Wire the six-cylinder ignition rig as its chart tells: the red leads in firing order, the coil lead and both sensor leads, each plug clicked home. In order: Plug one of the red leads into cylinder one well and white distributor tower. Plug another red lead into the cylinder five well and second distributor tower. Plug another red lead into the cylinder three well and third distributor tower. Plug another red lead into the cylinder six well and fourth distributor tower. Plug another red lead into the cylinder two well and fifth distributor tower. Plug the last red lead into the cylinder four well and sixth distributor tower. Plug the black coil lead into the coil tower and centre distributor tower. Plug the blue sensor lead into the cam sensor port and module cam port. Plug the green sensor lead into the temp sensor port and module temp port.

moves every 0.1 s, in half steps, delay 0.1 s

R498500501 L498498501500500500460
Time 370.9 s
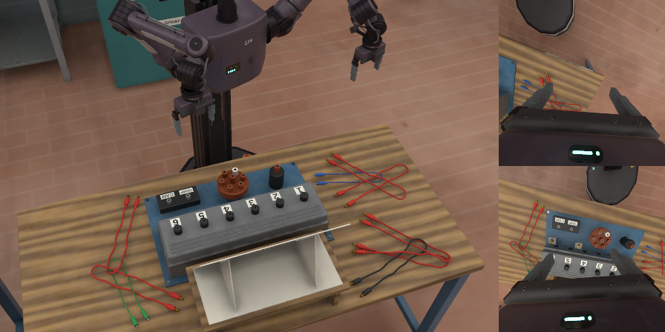C550 R458808556500600500582500557110e405743611 L611830649500600500582500557110e582755719

L490502502496502501460
L476506504490506502460e493504529
R498498504 L460512509482510505500e487512555
L441516510472516509500e494538582
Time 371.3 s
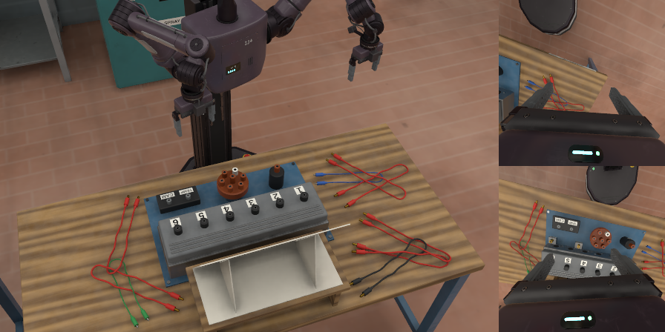C550 R458808556500600500582500557110e405743611 L606832650498600493585506553096e580756726

L431520507466520514460e509574594
L430520500463522516460e520602584
L437520493465524517467e529620565
L447516483467526516500
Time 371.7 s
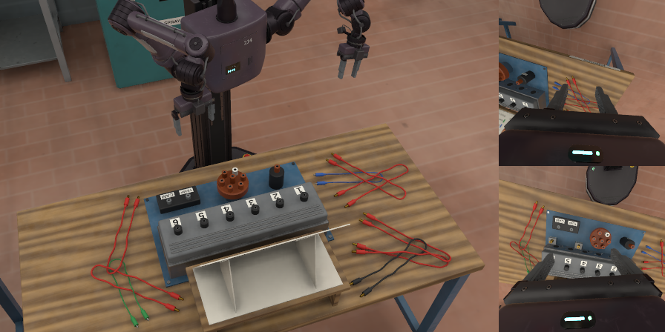C550 R458808557500600500582500557110e405743611 L590837649481592465590530530034e584778745

L455512478470528516500
L456508472468532517500
L459506470465538517500
L465506464465542517500
